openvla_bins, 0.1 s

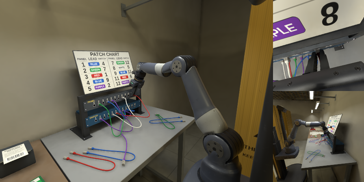R -25 19 1047, -31 80 51, 67 -20 71, 10. Base. Camera 1298, -3 -97 -22

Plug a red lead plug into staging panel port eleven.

127 128 129 128 128 128 1 128 128 128
